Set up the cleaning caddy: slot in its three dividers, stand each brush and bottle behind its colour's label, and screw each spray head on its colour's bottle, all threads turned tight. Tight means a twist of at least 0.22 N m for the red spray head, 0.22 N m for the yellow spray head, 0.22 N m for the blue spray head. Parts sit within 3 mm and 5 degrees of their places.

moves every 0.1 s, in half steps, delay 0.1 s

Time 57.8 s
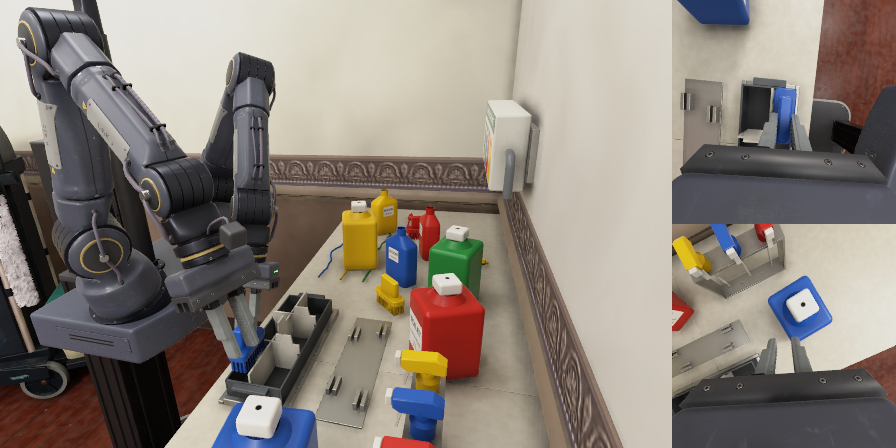C521 R469589364530593478441500419021e401488416 L454617417490594467403499526017e454504489

L499508503
L499508503
L499510503
L499510503
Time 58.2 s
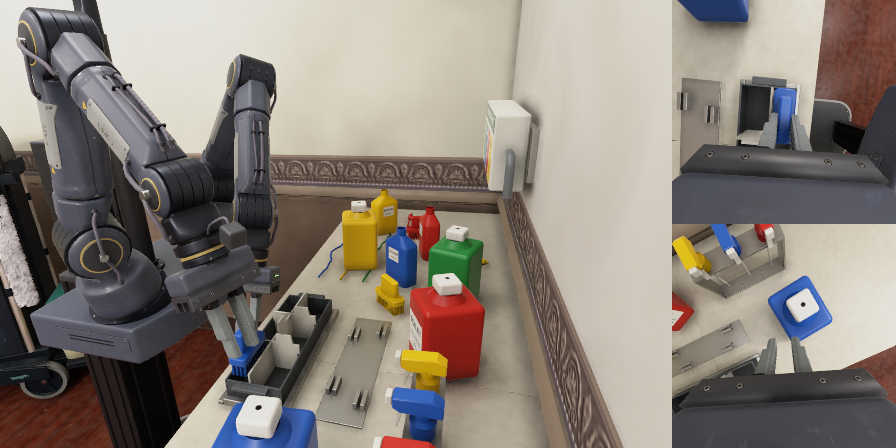C521 R469589364530593478441500419021e401488416 L454619417490594467403499526017e455505487

L501508502
L501508502
L498508501
L498510501
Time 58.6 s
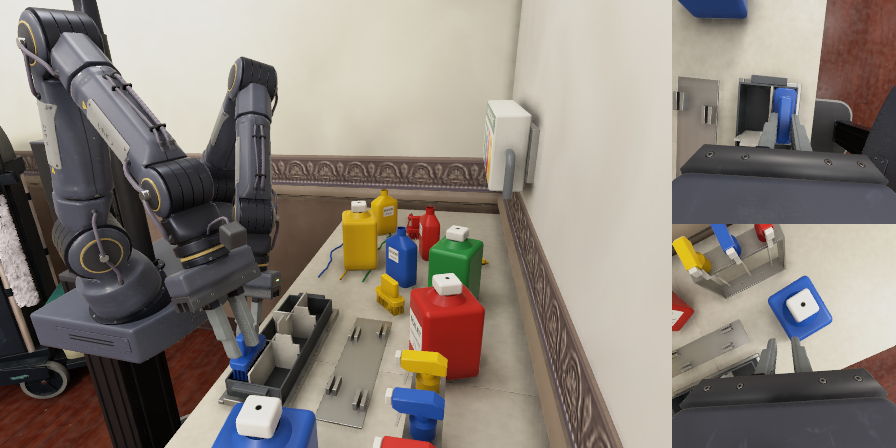C521 R469589364530593478441500419021e401488416 L455621417490594467403499526017e456506486

L499510503
L499508503
L499508503
L499508503
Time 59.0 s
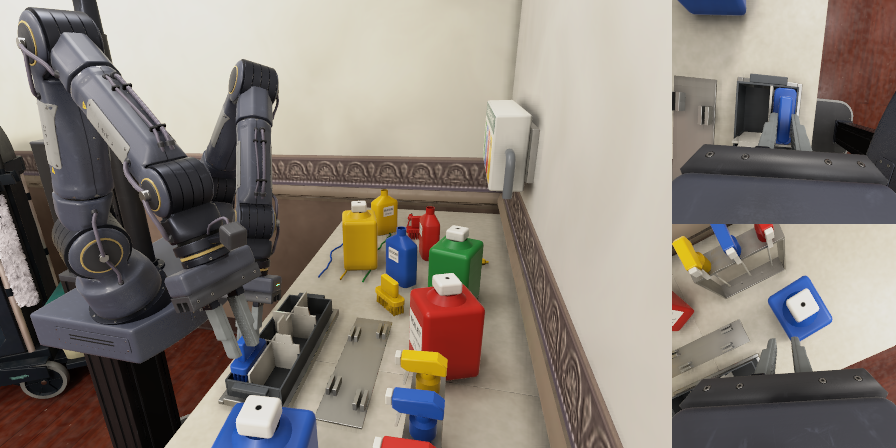C521 R469589364530593478441500419021e401488416 L454624417490594467403499526017e457508484

L499510503
L499510503
L499508503
L499508503
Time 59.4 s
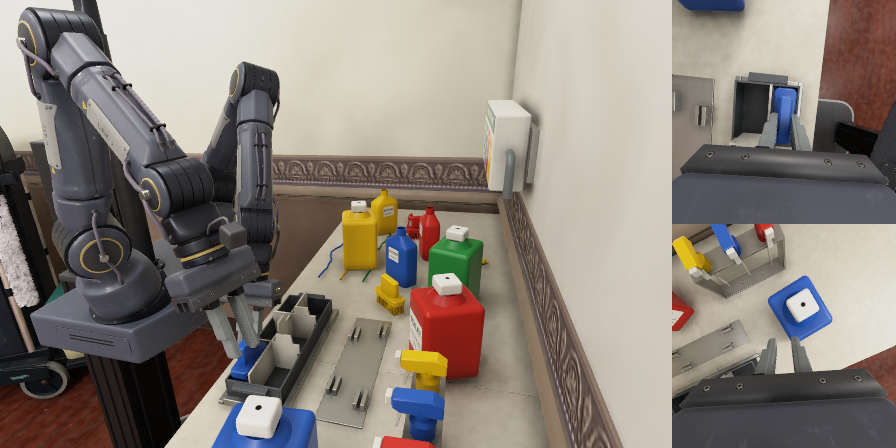C521 R469589364530593478441500419021e401488416 L454626417490594467403499526017e457509483

L498510501
L498510501
L499508503
L499508503
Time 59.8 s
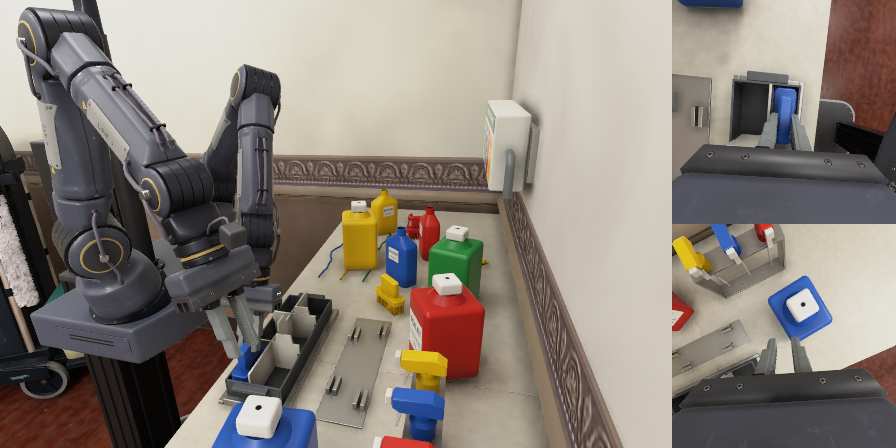C521 R469589364530593478441500419021e401488416 L454629417490594467403499526017e458510482

L499508503
L499506503
L499504503
L499504503
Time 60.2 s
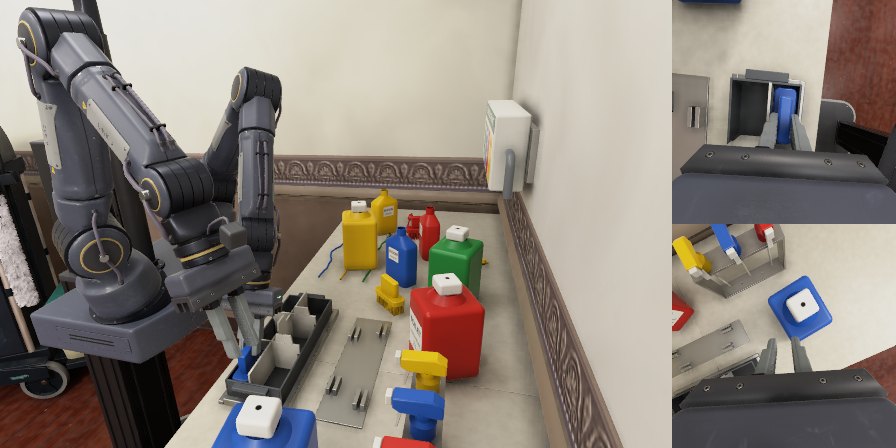C521 R469589364530593478441500419021e401488416 L454631417490594467403499526017e459511481

L499504503
hold
L499498503
hold
hold
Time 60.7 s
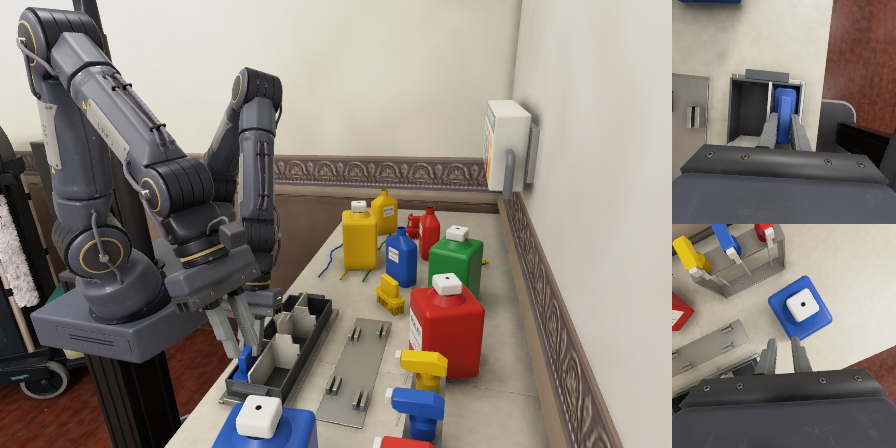C521 R469589364530593478441500419021e401488416 L455631417490594467403499526017e459512481

hold
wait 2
L496500501500500500510
L496500501500500500505
hold
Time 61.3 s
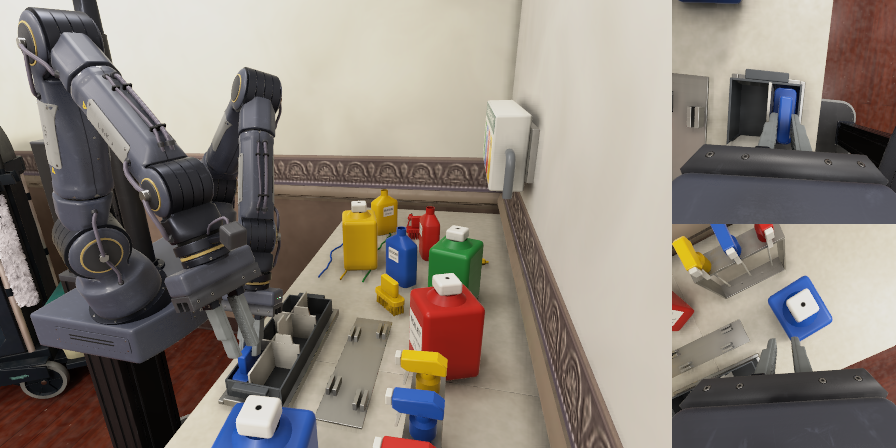C521 R469589364530593478441500419021e401488416 L454631417491594467403499526018e459511480

hold
L501498502
hold
L499492503
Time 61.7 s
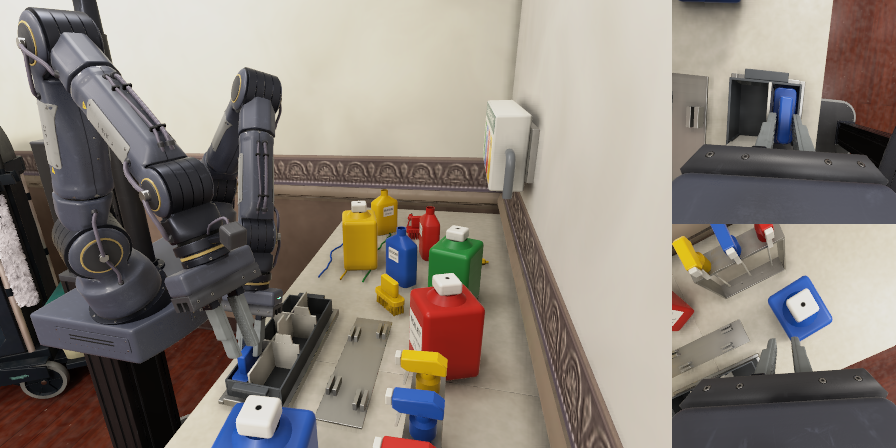C521 R469589364530593478441500419021e401488416 L454631417490594467403499526022e459511480

L499480503
L499464503499500498500
L504448505
L520444518498502494500
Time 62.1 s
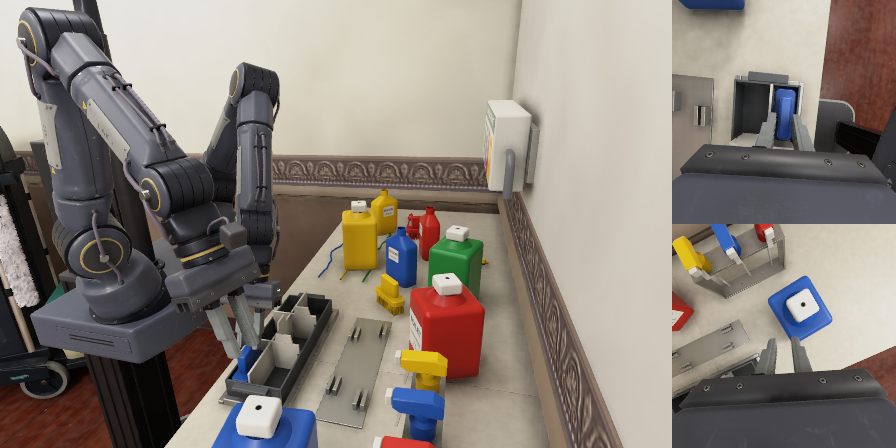C521 R469589364530593478441500419021e401488416 L455625417491594467403500526022e457509483

L544456539497504491500
L566472559497508486540
L583486569499510479540
L592496575500514470540
